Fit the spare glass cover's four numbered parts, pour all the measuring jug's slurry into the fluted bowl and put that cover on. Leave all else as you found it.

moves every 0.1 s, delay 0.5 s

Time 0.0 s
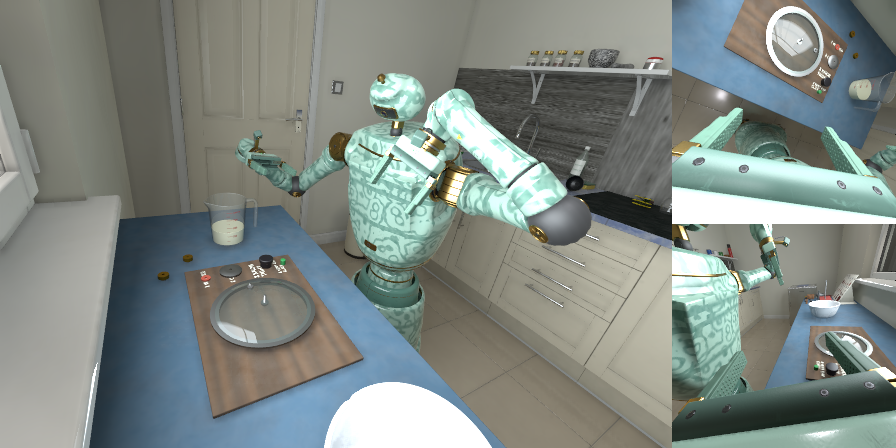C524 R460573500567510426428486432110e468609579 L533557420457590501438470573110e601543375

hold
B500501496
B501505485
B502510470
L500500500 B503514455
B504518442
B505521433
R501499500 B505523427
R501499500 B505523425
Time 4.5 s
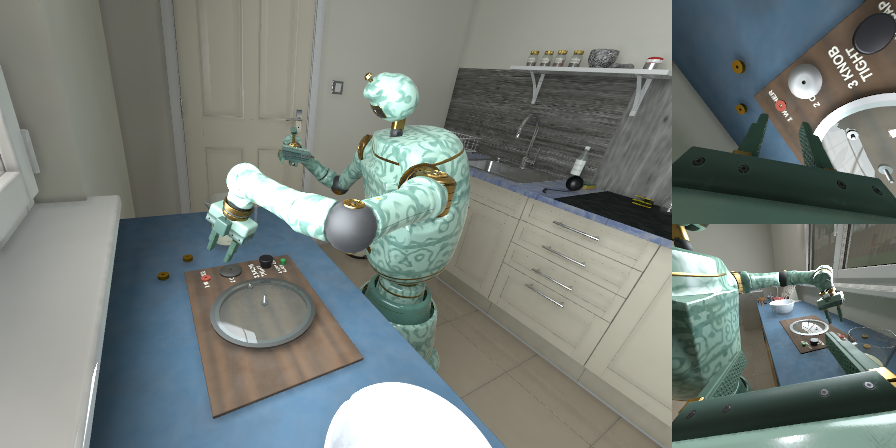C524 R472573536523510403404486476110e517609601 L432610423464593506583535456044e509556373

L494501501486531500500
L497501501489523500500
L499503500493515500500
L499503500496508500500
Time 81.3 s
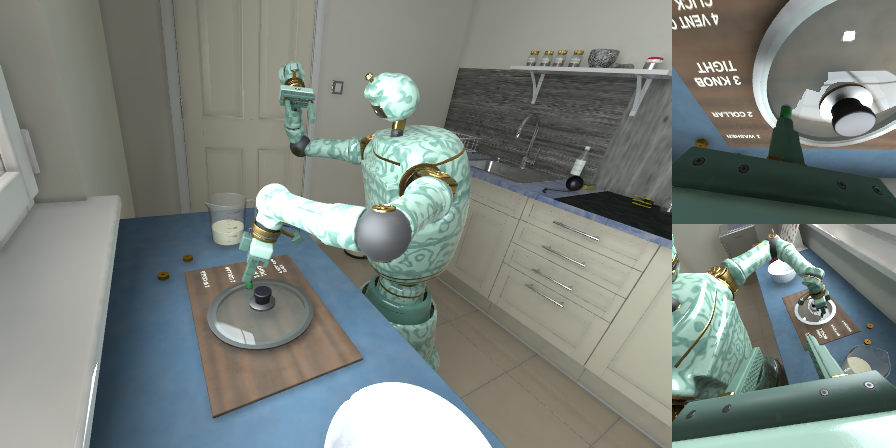C524 R474531508526557422405500468062e469565579 L453619411469595494518500402000e521553364

hold
L501499500
hold
L500499500
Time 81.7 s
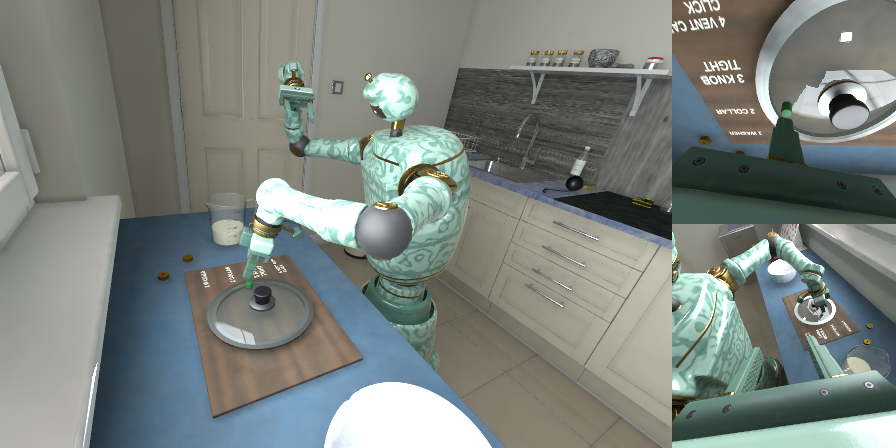C524 R473531508526557422405500468062e469565579 L453615411470595494518500402000e521552364

hold
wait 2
L501496501500500500532
L501492502502499501500
L501489506505495502500
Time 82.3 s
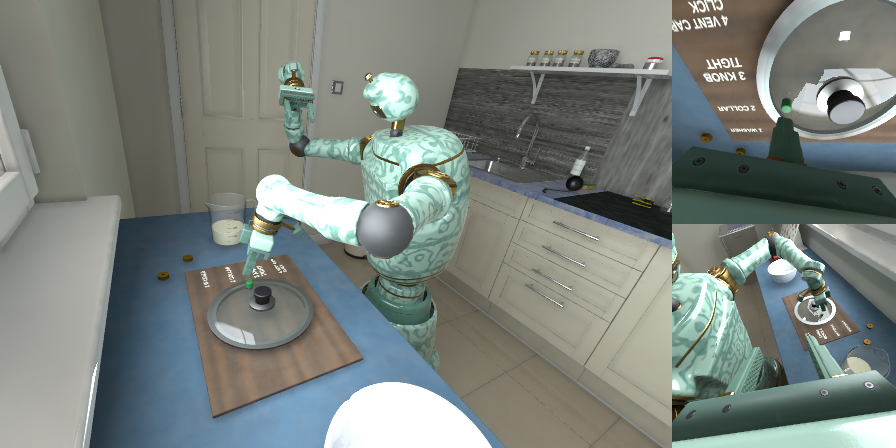C524 R473531508526557422405500468062e469565579 L453613411470595494518500402000e522551364

L502488511508490502500
L502490519513484503500
L502493525518480504500
L501496528521478503500
L501496530522477502500
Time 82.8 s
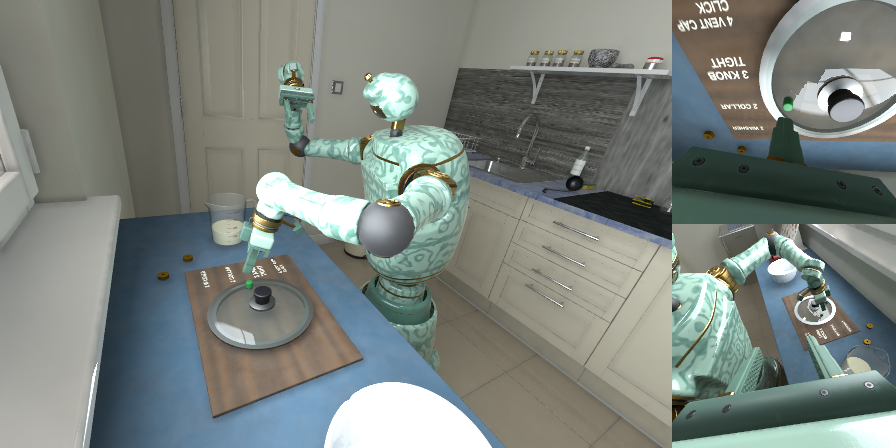C524 R473531508526557422405500468062e469565579 L453611412469595496519502402000e522551364

L500496532523477501500
L500496533524477501500
L499496534524477499500
L498496535524478498500
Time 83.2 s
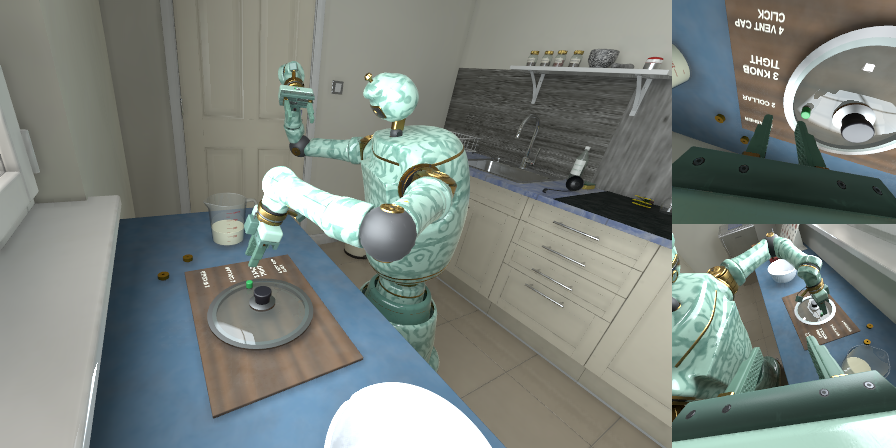C524 R473531508527557422405500468062e469565579 L454608420465593508542523412032e523552363

L497496536525479496500
L497496537526480495500
L496495538526480494500
L495495539526481493500
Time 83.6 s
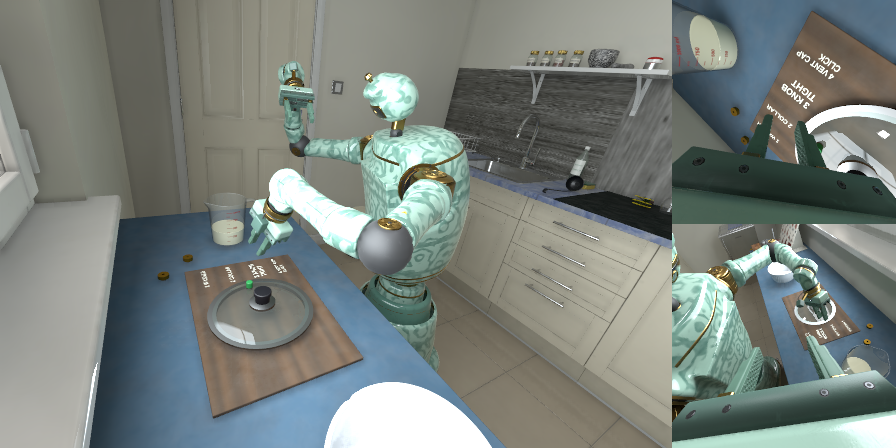C524 R473531508526557422405500468062e469565579 L455606434460588526567548443032e523559363

L494494540526482492500e488522514
L493494541526483490500
L493494542526484489500
L492494542526484489500
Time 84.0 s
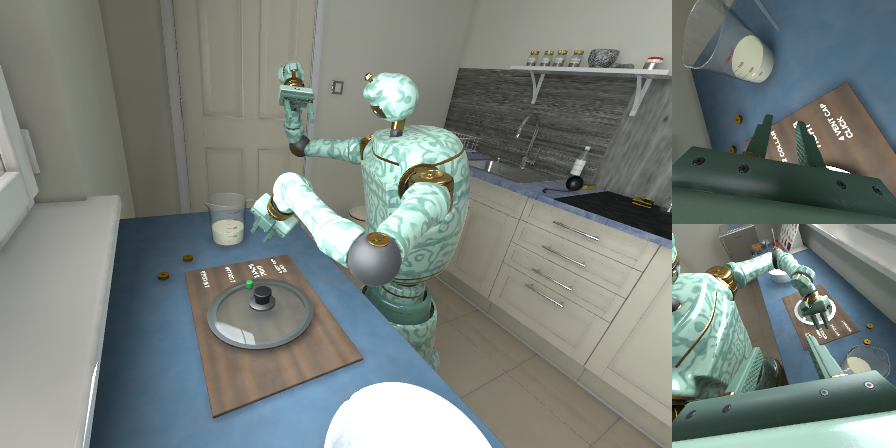C524 R473531508526557422405500468062e469565579 L454605449456579543582555485032e520567365

L492494541525486489500
L492495538523489489500
L493497530517492492500
L494499521511494495500
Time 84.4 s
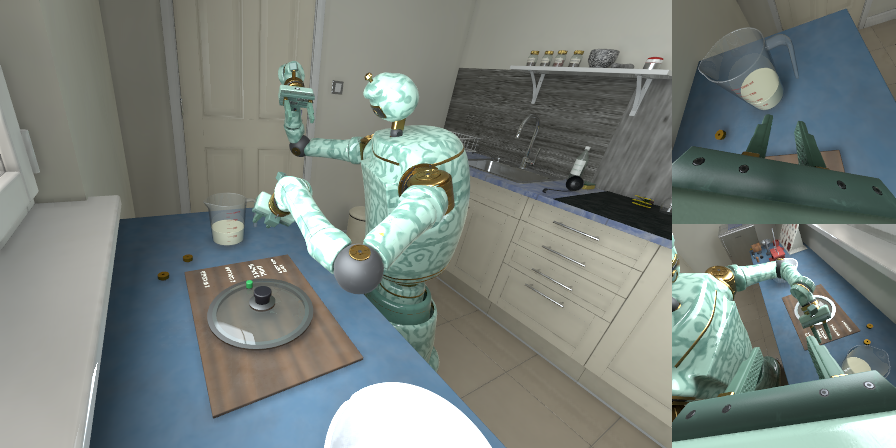C524 R473531508526557422405500468062e469565579 L451603466453567558588540525032e515576372

L496500512506497497500
L498501506
hold
hold
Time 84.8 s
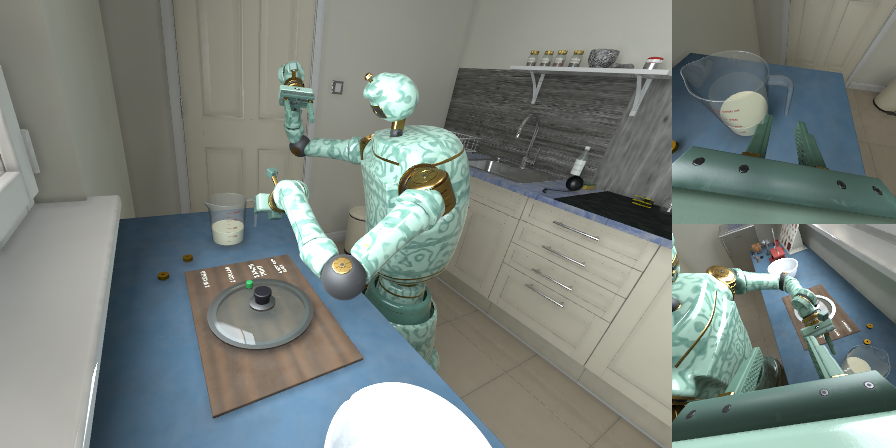C524 R473531508526557422405500468062e469565579 L449601483452553570586511550032e510589382

L500500500
hold
hold
hold
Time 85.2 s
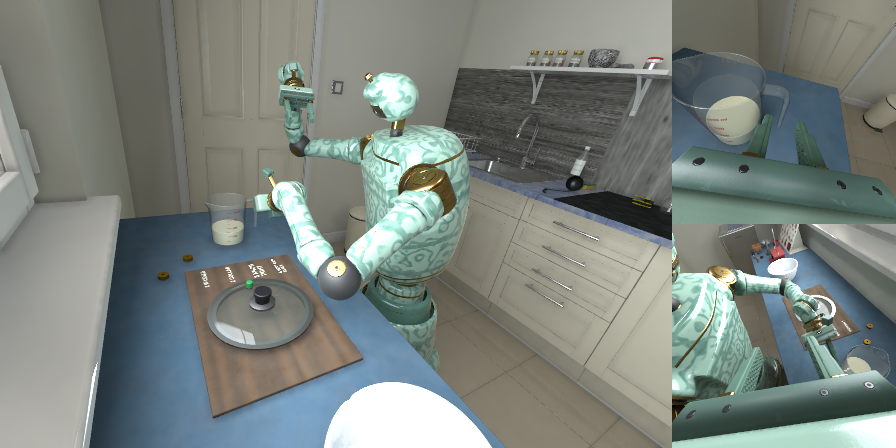C524 R473531508526557422405500468062e469565579 L447601488452550572584504554032e509593388

L499500502500499500500
L497502506
L493505511500498501500
L491507515500497501500
L489508516500496500500
L489508515500497500500
L489508514
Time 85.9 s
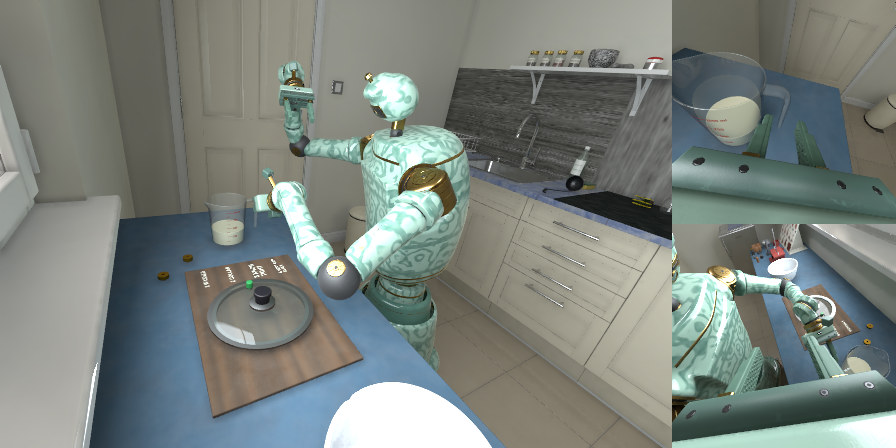C524 R473531508526557422405500468062e469565579 L447601488451550571584504554032e509594388

L490508513
L492506511
L494505508
L496503505
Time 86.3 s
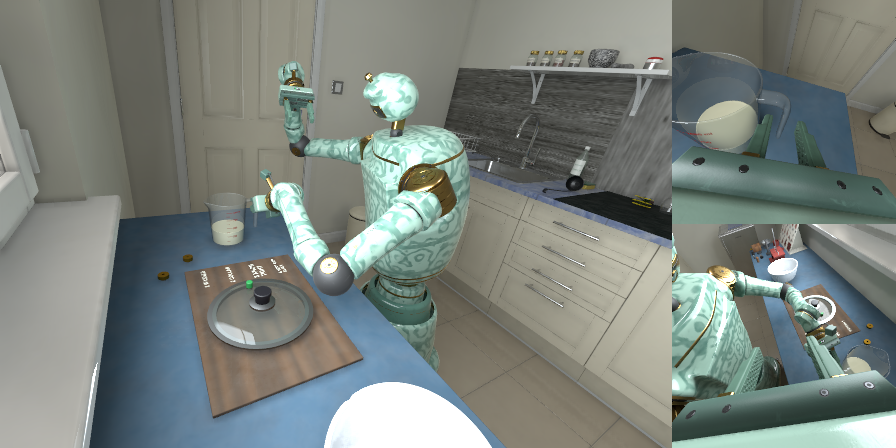C524 R473531508526557422405500468062e469565579 L443605495448550569581504558032e506596395

L498502503
hold
hold
L500499500500499500468
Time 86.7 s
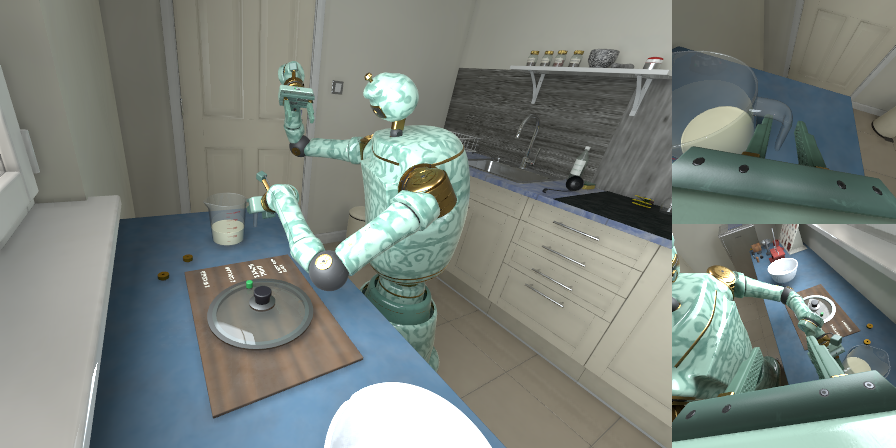C524 R473531508526557422405500468062e469565579 L439608499448550569581504558032e504598401

hold
L501499500500500500500
hold
hold
